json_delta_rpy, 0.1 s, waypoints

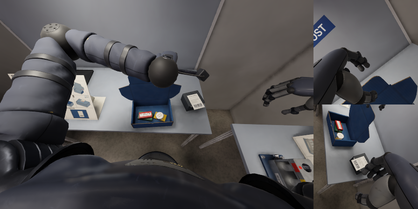R 360 -368 356, 0 0 -100, 50 87 0, 40, tips 15 19 124, 21 74 125, 4 74 125, -12 75 122, -27 77 109. L 485 12 350, 38 0 -93, -93 0 -38, 52, tips 14 -13 125, 24 -80 126, 6 -80 126, -10 -40 66, -22 -39 59. Base. Camera 117 11 668, 51 8 -86, 16 -99 0

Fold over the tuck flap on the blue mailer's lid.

{"right": {"position": {"x": 0.4, "y": -0.2, "z": 0.1}, "rotation": {"roll": 0.0, "pitch": -0.1, "yaw": 0.0}, "grip": 0.41, "thumb": {"thumb_x": -0.6, "thumb_y": -1.0, "thumb_z": -0.1}, "index": {"index_x": -0.3, "index_y": -0.9, "index_z": 0.7}, "middle": {"middle_x": 0.1, "middle_y": -0.6, "middle_z": 0.1}, "ring": {"ring_x": 0.0, "ring_y": 0.7, "ring_z": -0.6}}, "left": {"position": {"x": 0.5, "y": -1.4, "z": 0.3}, "rotation": {"roll": -0.3, "pitch": 0.1, "yaw": 0.1}, "thumb": {"thumb_x": 0.0, "thumb_y": -0.1, "thumb_z": 0.0}, "index": {"index_x": -0.1, "index_y": -0.5, "index_z": 0.0}, "middle": {"middle_x": 0.0, "middle_y": -0.1, "middle_z": 0.0}, "ring": {"ring_x": 0.0, "ring_y": 0.1, "ring_z": 0.0}, "little": {"little_x": 0.5, "little_y": -0.1, "little_z": -0.5}}, "base": {"forward": -0.3, "left": -0.1, "turn_left": 6.4}}
